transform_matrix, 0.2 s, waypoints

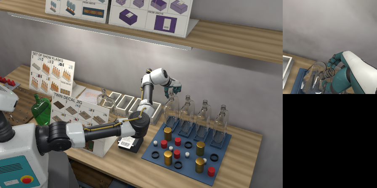R 385 -759 272, 0 1 -100, 52 -86 0, 41, tips 15 19 124, 24 75 125, 6 75 125, -10 40 66, -22 39 60. Base. Camera -797 -424 1328, 76 -10 -65, -20 -98 -8
matrix: 0.857 0.516 0.000 0.385 0.516 -0.857 0.005 -0.759 0.002 -0.005 -1.000 0.272; gripper: 0.041; thumb: 0.015 0.019 0.124; index: 0.024 0.075 0.125; middle: 0.006 0.075 0.125; ring: -0.010 0.040 0.066; little: -0.022 0.039 0.060
base: 0.000 0.000 0.000

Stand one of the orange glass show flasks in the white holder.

matrix: 0.857 0.516 -0.001 0.385 0.516 -0.857 0.004 -0.759 0.001 -0.004 -1.000 0.268; ring: -0.010 0.040 0.067; little: -0.021 0.039 0.060
